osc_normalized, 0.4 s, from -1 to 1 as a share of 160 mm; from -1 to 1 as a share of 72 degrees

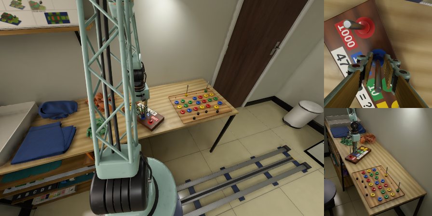R -95 -501 68, 0 0 -100, 100 4 0, 26. Base. Head -108 44. Camera -45 132 727, -22 -69 -69, -95 31 0

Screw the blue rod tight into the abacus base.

[0.000, 0.002, -0.002, -0.001, 0.001, -0.007, 0.53, 0.000, 0.000, 0.000, 0.000, 0.000]
